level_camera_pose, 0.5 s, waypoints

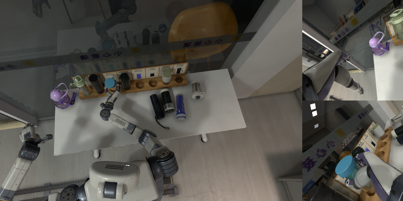R -284 1249 601, -39 4 92, 92 -6 39, 56, tips 15 12 125, 22 82 125, 4 83 126, -12 82 122, -28 77 109. L -655 1127 229, -17 97 15, 55 22 -81, 96, tips 15 12 123, 21 -106 124, 4 -106 125, -13 -107 122, -28 -104 102. Base. Camera 2177, 0 93 36, 100 0 0
R429812400461504592592494539056t500500500i500500500m500500500r500500500l500500500 L336782307483597515555522419096t500500500i500500500m500500500r500500500l500500500 B500500500

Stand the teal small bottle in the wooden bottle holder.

R429813402462504592592494538041t502537491i499479497m500488498r500495500
